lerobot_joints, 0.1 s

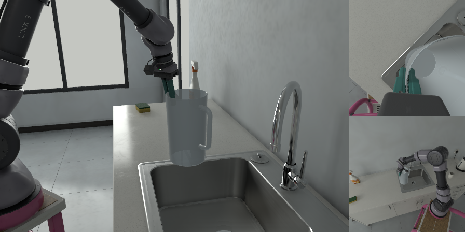R joints 27 20 17 108 -22 48 -12, 775 -217 240, 21 -5 -98, -9 -100 3, 3. Camera -58 -802 539, 78 54 -33, 56 -83 -2
{"j1.pos": 26.5, "j2.pos": 19.9, "j3.pos": 17.4, "j4.pos": 107.7, "j5.pos": -21.9, "j6.pos": 47.7, "j7.pos": -11.9, "grip.pos": 4}

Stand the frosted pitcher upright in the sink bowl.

{"j1.pos": 30.6, "j2.pos": 18.7, "j3.pos": 15.6, "j4.pos": 109.2, "j5.pos": -20.8, "j6.pos": 47.3, "j7.pos": -14.6, "grip.pos": 0}
